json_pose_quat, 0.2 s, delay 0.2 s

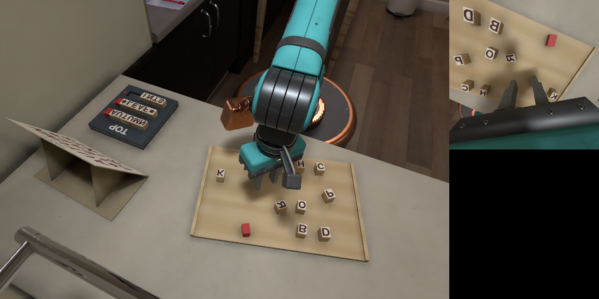R 719 -146 854, -1 0 -100, 55 -83 0, 30. Camera 1045 -190 1363, -61 -8 -79, -15 99 2
{"arm": {"position": [0.719, -0.146, 0.854], "rotation": [0.001, 0.958, 0.288, -0.005], "gripper": 0.030}}

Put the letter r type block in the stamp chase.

{"arm": {"position": [0.750, -0.102, 0.843], "rotation": [-0.003, 0.969, 0.249, 0.000]}}
